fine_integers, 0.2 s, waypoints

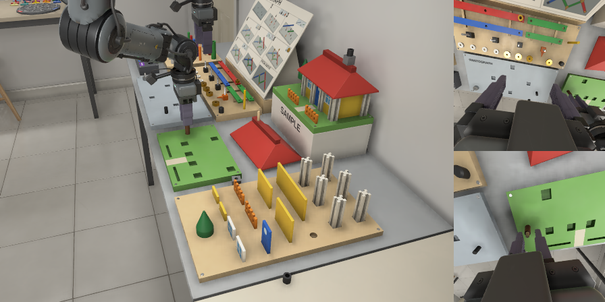R 185 56 57, 0 0 -100, -1 -100 0, 25. L 300 280 196, 0 0 -100, 0 -100 0, 94. Base. Camera 2 -941 611, 24 80 -55, 95 -30 -1
18454,5642,5739,-31406,82,18,2462,29960,28029,19640,31415,2,-1,9400,0,0,0

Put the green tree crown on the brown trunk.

18079,2688,8804,-31422,68,19,4962,29971,28016,19635,31416,1,0,9400,1,-2,0
